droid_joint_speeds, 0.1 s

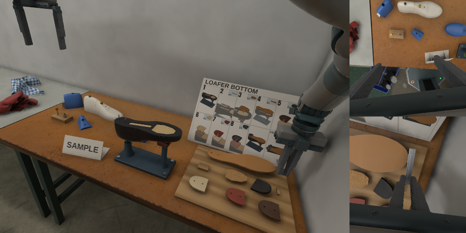R joints 40 69 -81 55 98 -49 -11, 433 -746 70, 0 -1 -100, -12 -99 1, 14. L joints 85 41 -91 114 85 -87 73, 548 178 376, 0 0 -100, 0 -100 0, 128. Torso joints 930. Base. Camera -114 -413 521, 87 10 -48, 16 -98 9

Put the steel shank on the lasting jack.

[0.32, 0.26, -0.27, 0.98, -0.52, -0.10, 0.32, 0.92, 0.00, -0.01, 0.00, -0.02, 0.01, -0.01, -0.01, 0.00, -0.004, 0.000, 0.000, 0.00]
